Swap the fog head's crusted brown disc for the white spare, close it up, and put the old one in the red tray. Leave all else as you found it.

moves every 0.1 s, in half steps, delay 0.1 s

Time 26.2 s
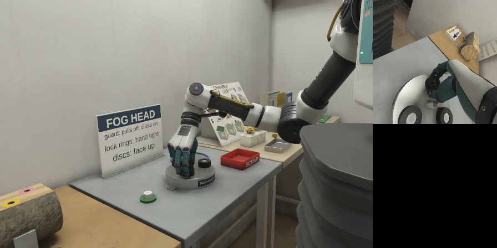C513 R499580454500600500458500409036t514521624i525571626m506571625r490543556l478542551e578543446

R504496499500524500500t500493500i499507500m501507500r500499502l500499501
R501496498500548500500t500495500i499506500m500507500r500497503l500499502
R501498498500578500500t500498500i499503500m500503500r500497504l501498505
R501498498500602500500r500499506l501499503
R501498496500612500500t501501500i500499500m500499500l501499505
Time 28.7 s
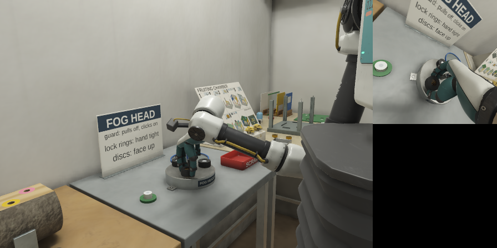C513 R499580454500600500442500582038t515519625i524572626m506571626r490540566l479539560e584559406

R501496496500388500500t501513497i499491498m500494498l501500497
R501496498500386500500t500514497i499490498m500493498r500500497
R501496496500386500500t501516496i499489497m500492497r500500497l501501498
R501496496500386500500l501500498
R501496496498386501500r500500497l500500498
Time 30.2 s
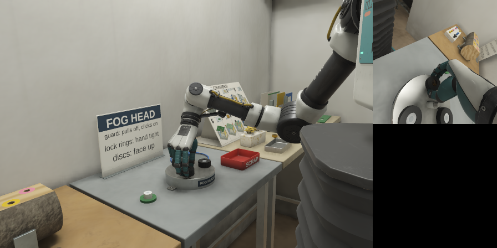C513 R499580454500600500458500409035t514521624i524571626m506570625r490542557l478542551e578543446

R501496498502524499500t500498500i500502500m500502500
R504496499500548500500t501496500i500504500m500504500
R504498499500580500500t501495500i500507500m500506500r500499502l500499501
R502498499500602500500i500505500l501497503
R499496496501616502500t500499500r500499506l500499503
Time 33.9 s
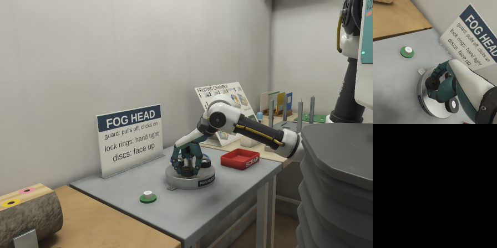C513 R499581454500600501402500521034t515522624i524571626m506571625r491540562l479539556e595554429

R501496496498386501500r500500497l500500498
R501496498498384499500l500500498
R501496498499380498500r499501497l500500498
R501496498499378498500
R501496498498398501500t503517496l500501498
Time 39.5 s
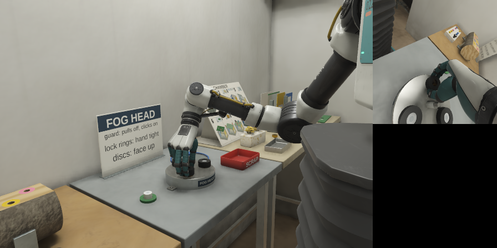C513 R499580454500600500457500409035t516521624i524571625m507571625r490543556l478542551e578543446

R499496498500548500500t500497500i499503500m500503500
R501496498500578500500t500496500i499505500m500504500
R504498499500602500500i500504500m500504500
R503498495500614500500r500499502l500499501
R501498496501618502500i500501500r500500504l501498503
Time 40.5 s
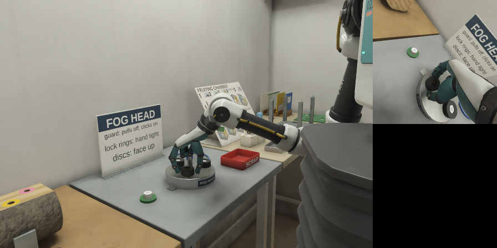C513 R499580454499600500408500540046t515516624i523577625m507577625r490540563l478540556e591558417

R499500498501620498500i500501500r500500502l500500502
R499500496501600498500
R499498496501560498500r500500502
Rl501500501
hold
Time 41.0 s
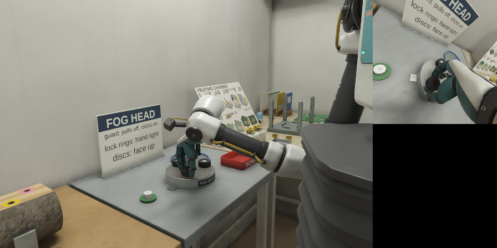C513 R499580454500600500461500592046t515516624i523578625m507577625r490540566l478540559e578558400

R501498498500500500500r500501500
Rl500499501
hold
Rt500505500i500496500m500496500
Rm500495500
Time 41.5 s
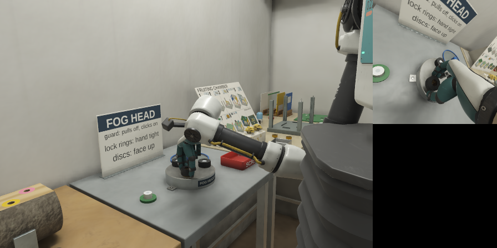C513 R499580454500600500461500592046t515516624i523577625m507577625r490540566l479539560e578558400

Ri500496500m500495500
R502498499500498500500t500504500i500497500m500495500
R501498498500496500500t500499500i500496500m500501500
R501498498500478500500m500501500
R501496498500456500500t500505499i500499500m500497499l500500499
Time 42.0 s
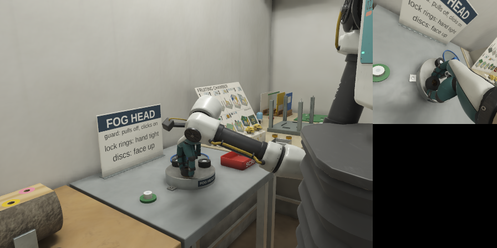C513 R499580454500600500459500591038t516520624i523572625m507574625r490540566l479539560e579558401

R502496499500424500500t500511498i500497499m499493498r500500497l501500497
R501496498500400500500t500509499m500495499
R499496498502388499500t499509498i500496499m500495499r500500497l501501497
R499496498500384500500t499511498i499495500r500500497l501500497
R499496498500384500500t499512497i499494499m500493498r500500497l500500498
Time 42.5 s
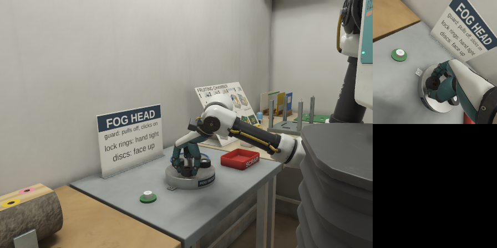C513 R499580454501600501409500541036t516522624i524572625m506572625r490540562l479539556e593557422

R499496498498386501500t499514497r500500497l500500498
R499496498498386501500t499516497i499493499m500492498r500500497l500500498
R499496498498386501500l500501498
R499496498500382500500r500501498l500501498
R499496498500380500500
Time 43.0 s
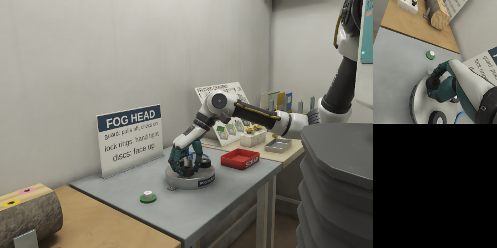C513 R499580454500600501414501449035t516522624i523571625m506572625r490540558l479540553e591545446

R499496498498392501500
R499496498498436501500r499501499l500501499
R499496498498476501500
hold
Rt500514497i500494499m500493498r500501499l500501499
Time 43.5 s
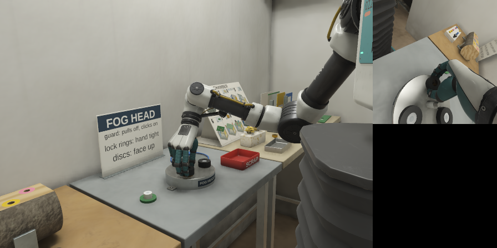C513 R499580454500600500458500409035t516522624i523571625m507572625r490542557l478541551e578542446

Rt499509498i500497499m500495499
Rt500504500i500499500m500498500
R499496496502504499500t500499500i500501500m500501500r500499501l500499501
R499496496502520499500t500498500i499503500m500503500
R499498498500542500500t500496500i499505500m500505500
R502498499500572500500t500496500i500505500r500500503l501499502
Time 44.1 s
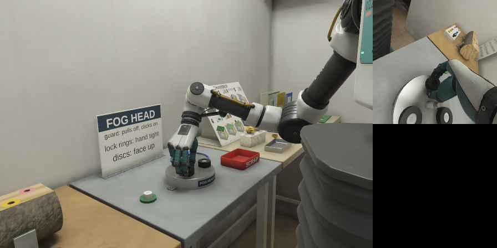C513 R499580454500600501450500413040t516519625i523574625m507574626r490541557l478541551e581543446

R504498499500598500500r500499504l501498503
R503496495500614500500t499499500l501499505
R501496496501618502500r500499506
R499496496501616502500l500500502
R497498497501616502500r500501503l500500502
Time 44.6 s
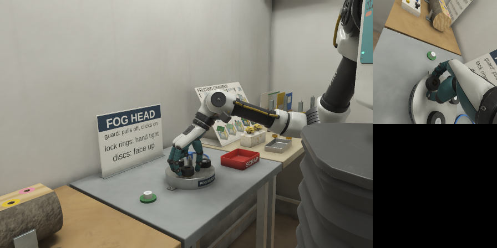C513 R499580454500600500402500481047t515516625i523578625m507577626r490540563l479540557e597551437

R498498499500612500500r500500502
R499500498501612498500r500500501l500500502
R500498500501616498500
R501498498501618498500l501500501
R501498496501610498500
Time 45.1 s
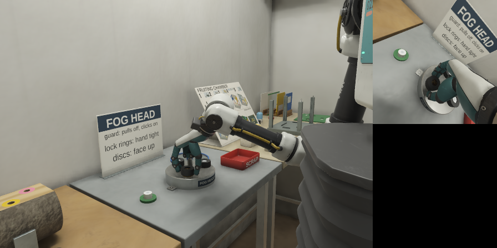C513 R499580454499600499428500569047t515516625i523578625m507577626r490540566l478539559e584559407

R499498496501570498500
hold
hold
hold
hold
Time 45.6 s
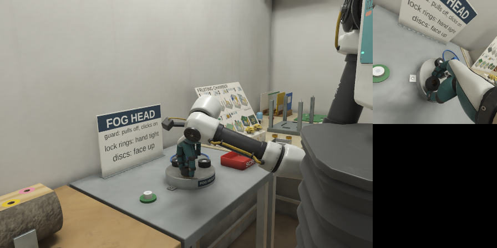C513 R499580454500600500461500592047t515516625i523578625m507577626r490540566l479539559e578558401

hold
Rt500506500i500495500m500494500
hold
R501498498500498500500t500505500i500495500m500494500
R501498498500494500500t500505500i500495500m500499500
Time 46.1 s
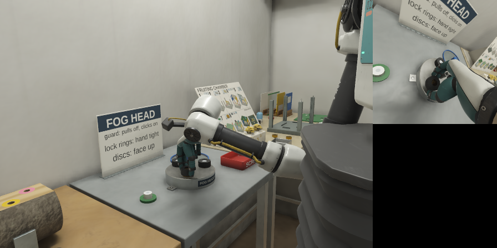C513 R499580454500600500461500592038t515520625i523574625m507573626r490540566l479539559e578558400

R501498498500476500500t500503499i500499500m500498499
R501498498502454499500t501509498i500496499m500494498r500500498l500500499
R501498498500422500500t501512497i499494498m500492497r500500497l500500497
R499496498500398500500t500512498i499494499r500500497
R499496498500386500500t500513498i499494499m500492498r500500497l501500497
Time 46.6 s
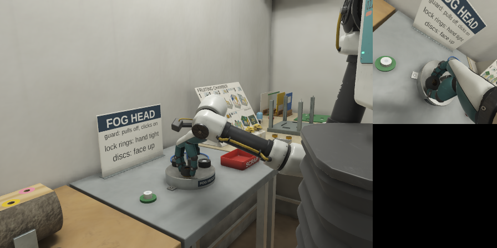C513 R499580454501600500429500571035t516522624i524572625m507572625r490540564l479540557e587559410

R499496496500386500500t500515497i499493499m500491498r500500497
R499496496498386501500t500517496i499492499r500500497l500501498
R499496496498388501500m500490497r500500497l500500498
R501498496498386501500l500500498
R499498496498384501500i499492498r500501497l500501498
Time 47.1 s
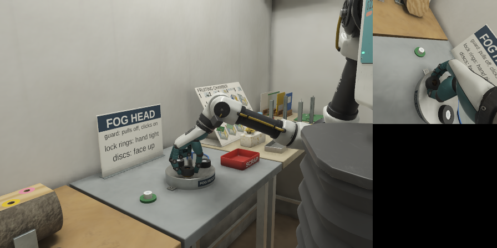C513 R499580454501600501401501483035t515522624i523572625m507572625r490540559l479540554e596549440

R499498498498382501500
R499496498498378501500
R499496496498396501500r499501499l500501499
R499496496498442501500
R501496496500478500500
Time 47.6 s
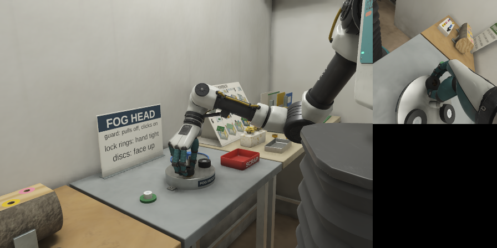C513 R499580454500600500455500411035t515521624i523571625m507571625r490541557l478542552e578543446

Rm499492498r500502499
Rt500515497i499494499m500493498
Rt500513497i500495499m500494498
R501496498500502500500t500505499i500498499m500498499r500499500
R501496498500506500500t500499500i500501500m500501500
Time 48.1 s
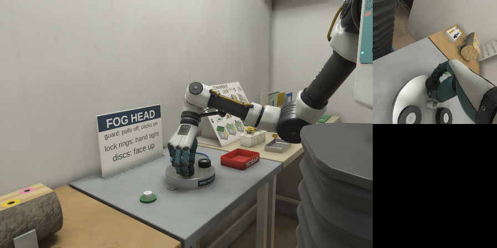C513 R499580454500600500458500409036t515521624i524571625m506571625r490543556l478542551e577543446

R501496498500522500500t500497500i500503500m500503500
R501496498500546500500t501496500i500505500m500505500
R501498498502576499500t501497500
R501498498502600499500m500503500r500500501l500500501
R501498496501612502500t500499500r500499504l500500503
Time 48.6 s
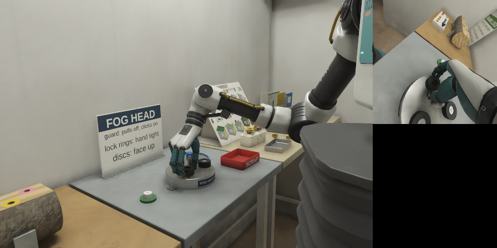C513 R499580454501600500422501438045t515516624i524577625m506577625r490542556l478542551e590545446

R501496496501618502500l501498505
R499496496501618502500r500499506l500499503
R498496499501614502500l501498504
R498498499502612501500i500501500r500500504
R499498498502614499500r500500502l501499503
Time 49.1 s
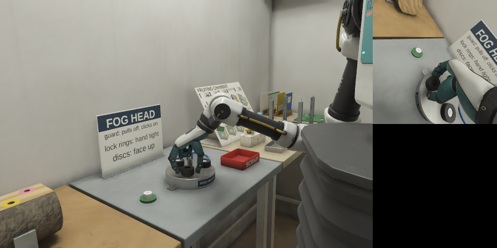C513 R499580454499600499404500529046t515516624i524577625m506577625r490540564l479539558e594556424

R499498498501616498500r500500502
R499498498501620498500l500500501
R499498498501604498500
R499498496501564498500
R499498498501524498500
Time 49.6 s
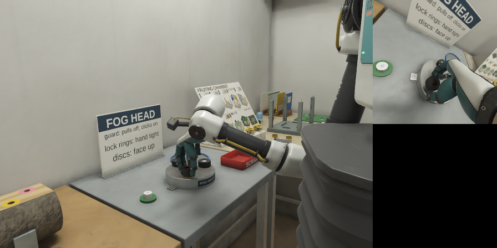C513 R499580454500600500459500591047t515516624i524578625m506577625r490540566l479539559e578558401

hold
hold
Rt500504500i500497500m500496500
R501498496500498500500t500505500i500496500m500495500
Ri500496500m500495500
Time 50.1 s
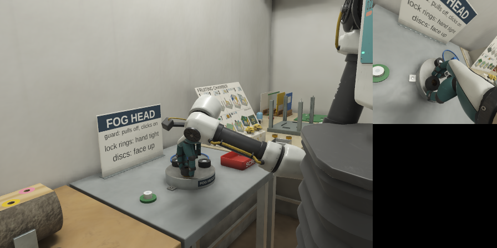C513 R499580454500600500461500592041t516519624i524575625m506574625r490540566l479539559e578558400

R501498498500494500500t499504500i500496501m500495500
R501496498500476500500t499504500i500496501m501500500
R501498498500452500500t500501500i500501500m500499500
R501498498500422500500t500506499i499497499m500496499r500500499l500500499
R499498498500398500500t501513497i499494498m500492497r500500497l500500497
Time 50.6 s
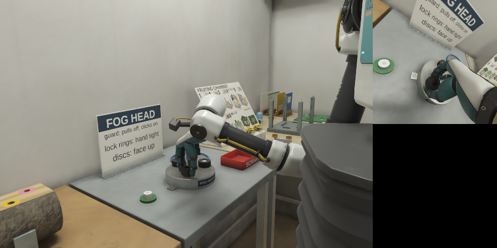C513 R499580454500600500436500577037t515521625i524574626m506573626r490540566l479539559e584559405

R499496498500386500500t501516496i499491498m500490497l501500497
R499496498500386500500m500491497r500500497
R499496496500388500500t501516496i499491498m500491497r500500497l501501498
R499496496498386501500l500500498
R501496496498386501500r500500497l500500498
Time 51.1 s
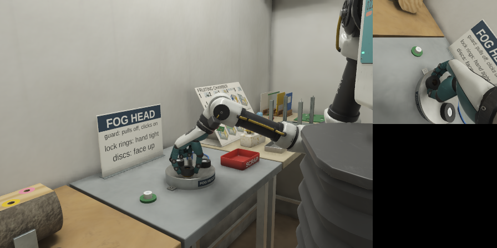C513 R499580454501600501400501492034t516522624i524572625m506571625r490540561l479540555e596551435

R501494496498386501500m500491498l500500498
R501496496498382501500r500501497l500501498
R499496496498380499500
R501494496498398501500
R501494496498440501500t501514497i499493499m500492498r499501499l500501499
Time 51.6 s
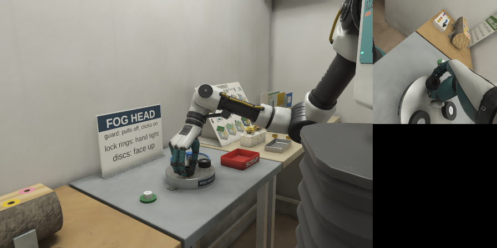C513 R499580454500600500449500414035t515522624i524571625m506570625r490541557l479540552e581543446

R501494498500478500500t501517496
Rt501518496i499493499r500501499l500501499
Rr500501499
Rt500514497i500494499m500494498
R501496496t500505499i500498499m500497499
R501496496500504500500t500499500i500501500m500501500r500499501
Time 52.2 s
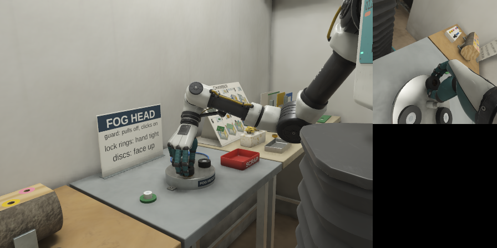C513 R499580454500600500458500409035t515521624i524572625m505571625r490542556l478542551e578543446

R501496498500522500500t500497500i500503500m500503500
R501496498500546500500t500496500i500505500m500505500
R503496497500576500500
R503498497500600500500
R501498498501612502500m500502500r500500502l500499501
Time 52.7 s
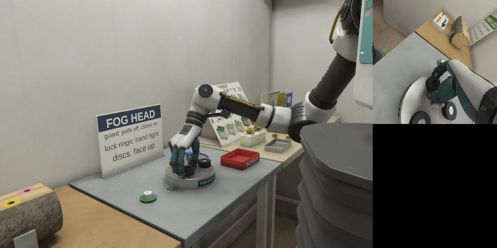C513 R499580454501600500422501437045t515516624i524577625m505576625r490541557l478542551e590544446

R499496498501614502500l501498505
R499496496502612501500m501501500r500499505l500499503
R499496496502614499500l500499502
R499498498502614499500l501498503
R500498500502614499500r500500502
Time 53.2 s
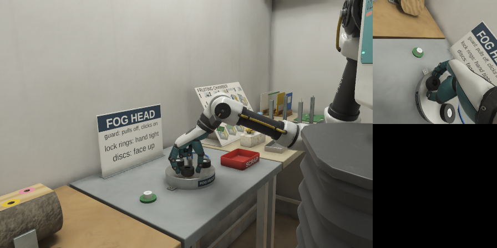C513 R499580454500600499404500528046t515516624i524577625m506577625r490540562l478539556e594556424

R500500500502616499500r500500502
R499500498501618498500r500500502l500500501
R499498496501608498500r500500502
R499496496501568498500r500500502l500501501
hold
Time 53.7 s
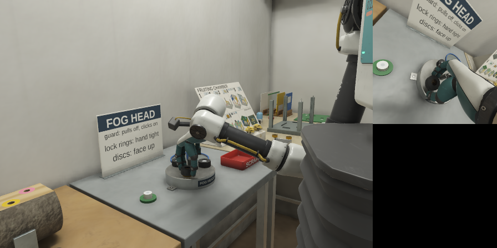C513 R499580454500600500459500591046t515516624i524577625m506577625r490540565l479538558e578558401

Rl500501501
hold
Rt500502500i500498500m500497500
R499498496t500505500i500496500m500495500
Rm500495500
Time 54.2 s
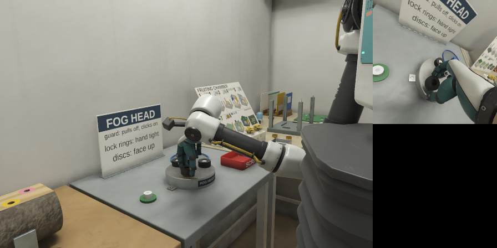C513 R499580454500600500461500592042t515518624i524575625m506574625r490540566l479539559e578558400

Rt500504500i500496500m500495500
R499498498500498500500t500504500i500496500m500499500
R499498498500482500500t500501500i500501500m500499499
R499498498500460500500t500507499i499498500m500496499r500500499l500500499
R501498498500430500500t501514497i499495499m500492498r500500497l500500497
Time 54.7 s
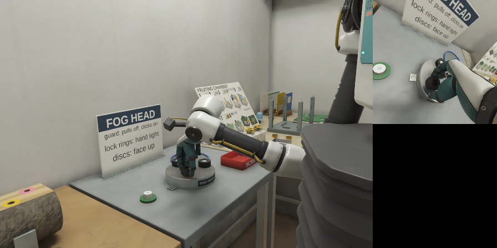C513 R499580454500600500450500587037t515521624i524573625m506572625r490540566l479539559e580558402

R499496498500404500500t501517496i499492498m500491497l501500497
R499496498500390500500r500500497
R499496498500386500500t501517496i499491498m500490497r500500497l501501498
R499496496498386501500m500491498r500500497l500500498
R501496496498388501500r500500497l500500498
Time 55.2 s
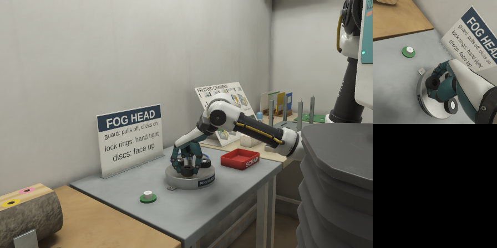C513 R499580454501600501401501517035t516522624i523572625m506571625r490540561l479540555e595555428

R501496496498386501500t500517496i500492499r500500497l500500498
R501496496498386501500
R499496496498384501500r500501498l500501498
R499496496498380501500
R501496496498386501500
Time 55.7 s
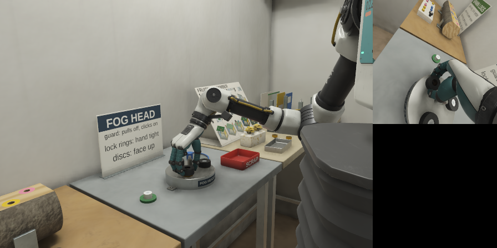C513 R499580454500600501431501428034t515522624i524572625m506571625r491541558l479541552e587544447

R501496496498426501500r499501499l500501499
R501496496500468500500
hold
Rt502517496r500501499
hold
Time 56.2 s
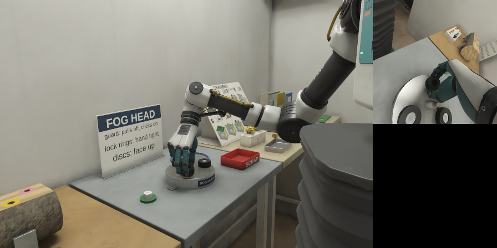C513 R499580454500600500458500409035t515522624i524571625m506571625r490542556l478542551e578543446

R501496496500502500500t501508499i499497500m500496499
R501496498500504500500t500499500i500501500m500501500r500499501
R501496498500516500500t500498500i500502500m500502500
R501498498500532500500t500496500i500504500m500504500
R501498498502560499500t500496500i500505500m500506500r500500502l500499502
R501498498502590499500t501497500l500499503
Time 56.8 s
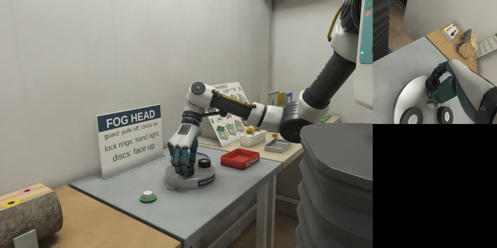C513 R499580454500600500446500416042t514517624i524575625m506574626r490541557l478541551e584543447

R501496498500610500500t501499500r500499505l501497504
R501496496501616502500l501499505
R501496496501616502500
R499496496501616502500r500500502l500500503
R498496499501614502500r500500502
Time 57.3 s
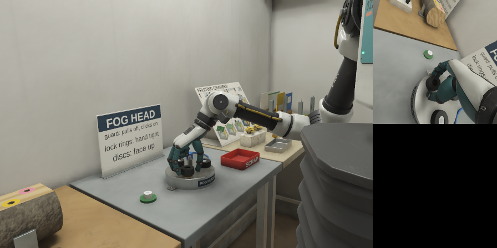C513 R499580454500600499400500492047t515516624i524578625m506578626r490540563l479539557e597552434

R498498499502614499500r500500502l500500502
R499500498501614498500r500500502
R499500498501618498500
R499498498502616499500
R499496496504578499500
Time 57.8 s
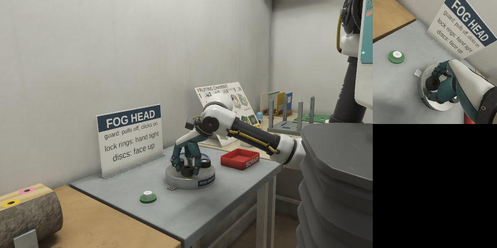C513 R499580454499600499437500578047t515516624i524578625m506578626r490540566l478539560e582559404

R499496496501534498500
hold
hold
hold
hold
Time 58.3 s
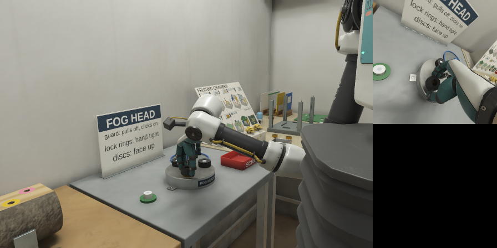C513 R499580454500600500458500591047t515516624i524578625m506578626r490540566l478539560e578558401

Rt500505500i500495500m500494500
R499498498
R500498500502498499500t500505500i500495500m500494500
R500498500502494499500t500504500i500495500m500499500
R501496498500480500500t500499500i500495500
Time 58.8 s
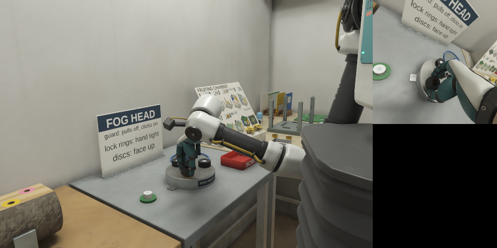C513 R499580454500600500457500590038t515520624i524572625m506573626r490540566l478539560e578558401

R501496498500460500500t500502500i500499500m500497499
R501496498500428500500t500509498i499496499m500494498r500501499l501500498
R501496498500400500500t501516496i499493498m500491497r500500497
R501494498500388500500t500518496i499492498l501500497
R501494498500386500500i499491498m500491497r500500497
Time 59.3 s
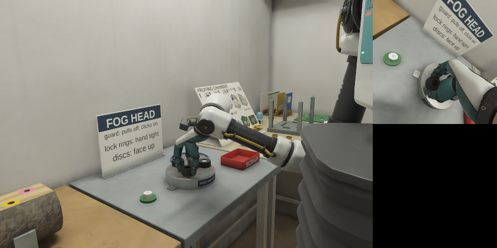C513 R499580454501600500417500556035t516521624i524572625m506571625r490540564l479539558e590558416

R499494496498386501500r500500497l500500498
R499494496498386501500r500500497l500500498
R501494498498386501500m499491498r500500497l500500498
R501492498498384501500r500500497l500501498
R499492498498380501500
